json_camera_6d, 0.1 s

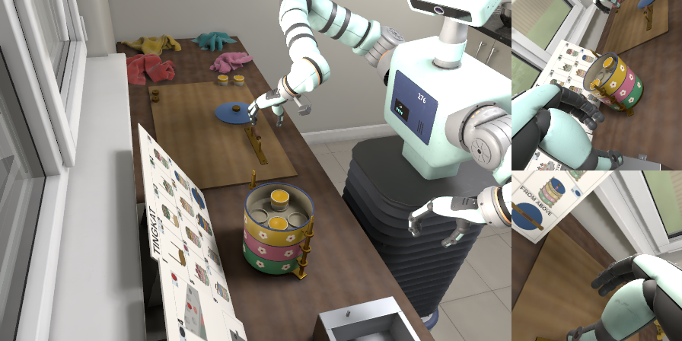R 29 -130 1080, -1 59 81, -99 -14 9, 53, tips 12 7 105, 18 72 105, 3 72 106. L 318 116 720, -13 75 65, 86 41 -31, 38, tips 13 -14 104, 18 -65 105, 4 -65 105. Base. Camera 796, 5 -78 -62
{"right": {"position": [0.029, -0.130, 1.080], "rotation": [-0.165, 0.793, -0.586, -0.986, -0.139, 0.090], "gripper": 0.053, "thumb": [0.012, 0.007, 0.105], "index": [0.018, 0.072, 0.105], "middle": [0.003, 0.072, 0.106]}, "left": {"position": [0.318, 0.116, 0.720], "rotation": [0.499, -0.521, 0.692, 0.857, 0.414, -0.306], "gripper": 0.038, "thumb": [0.013, -0.014, 0.104], "index": [0.018, -0.065, 0.105], "middle": [0.004, -0.065, 0.105]}, "base": [0.000, 0.000, 0.000]}

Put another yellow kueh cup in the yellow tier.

{"right": {"position": [0.018, -0.157, 1.127], "rotation": [-0.214, 0.786, -0.580, -0.977, -0.170, 0.131], "gripper": 0.053, "thumb": [0.012, 0.007, 0.105], "index": [0.018, 0.072, 0.105], "middle": [0.004, 0.072, 0.106]}, "left": {"position": [0.318, 0.116, 0.720], "rotation": [0.499, -0.521, 0.693, 0.858, 0.413, -0.307], "gripper": 0.038, "thumb": [0.013, -0.014, 0.104], "index": [0.018, -0.065, 0.105], "middle": [0.004, -0.065, 0.105]}, "base": [0.000, 0.000, 0.000]}
